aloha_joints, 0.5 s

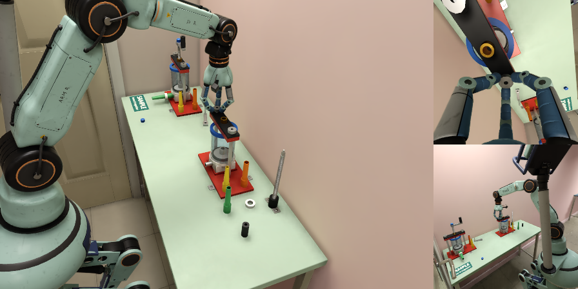R joints -16 17 82 -4 69 -105, 503 139 213, 0 0 -100, -53 85 0, 21, tips 0 -18 146, 16 9 146, -16 9 146. Torso joints 107. Base. Camera 158 -691 741, 31 73 -60, 93 -36 3
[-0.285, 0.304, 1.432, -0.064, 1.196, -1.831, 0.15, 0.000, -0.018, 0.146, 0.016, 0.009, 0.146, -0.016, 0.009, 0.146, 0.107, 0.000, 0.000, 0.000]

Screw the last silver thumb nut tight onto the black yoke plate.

[-0.283, 0.306, 1.430, -0.062, 1.199, -0.751, 0.04, 0.000, -0.009, 0.142, 0.003, 0.003, 0.140, -0.004, 0.002, 0.139, 0.107, 0.000, 0.000, 0.000]
